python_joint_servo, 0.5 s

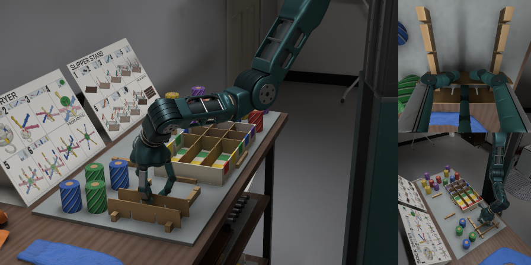R joints -36 32 64 -40 -91 -98, 509 224 60, 0 0 -100, -65 76 0, 23, tips 0 -20 152, 17 10 152, -17 10 152. Torso joints 718. Base. Camera 341 1418 729, 4 -92 -39, -100 -3 -2
arm.servo_j([-0.627, 0.551, 1.121, -0.695, -1.593, -1.702])
arm.gripper.move(0.023)
arm.move_thumb(0.000, -0.020, 0.152)
arm.move_index(0.017, 0.010, 0.152)
arm.move_middle(-0.017, 0.010, 0.152)
torso.move(0.718)
base.move(0.000, 0.000, 0.000)

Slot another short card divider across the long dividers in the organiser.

arm.servo_j([-0.627, 0.549, 1.123, -0.695, -1.592, -1.701])
arm.gripper.move(0.013)
arm.move_thumb(0.000, -0.013, 0.152)
arm.move_index(0.013, 0.007, 0.152)
arm.move_middle(-0.013, 0.008, 0.152)
